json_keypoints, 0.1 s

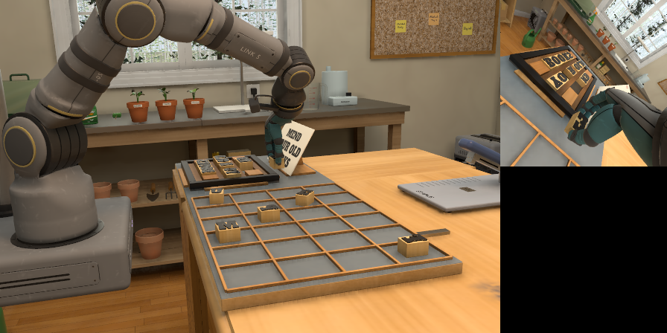R 486 124 85, 0 0 -100, 2 100 0, 30, tips 12 18 105, 17 60 106, 4 61 105. Base. Camera 224 -803 297, 21 95 -23, 97 -23 -4
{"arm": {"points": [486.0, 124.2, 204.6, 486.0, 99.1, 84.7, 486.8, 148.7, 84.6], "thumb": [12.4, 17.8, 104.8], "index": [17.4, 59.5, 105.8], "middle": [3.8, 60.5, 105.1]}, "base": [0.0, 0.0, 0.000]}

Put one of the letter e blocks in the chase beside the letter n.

{"arm": {"points": [483.2, 142.8, 212.2, 479.3, 124.0, 92.5, 486.5, 158.1, 92.0], "thumb": [13.4, 28.5, 102.7], "index": [17.4, 52.0, 103.8], "middle": [3.8, 57.5, 104.1]}}
